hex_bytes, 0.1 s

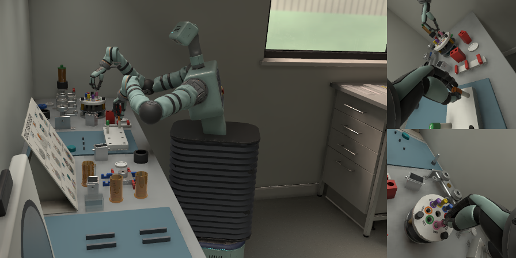R -480 566 2241, 0 100 0, -82 0 -58, 0, tips 14 34 104, 18 45 104, 4 44 104. L -310 620 1940, 0 100 0, 71 0 -70, 10, tips 13 -27 105, 20 -51 105, 6 -50 105. Base. Camera 713, 2 32 95, 100 -6 0

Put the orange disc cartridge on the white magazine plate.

800800800800800800FFF800800800800800800800800800800800800800800800FFF8067E07F47FF8117FC7FA8127F3800800800
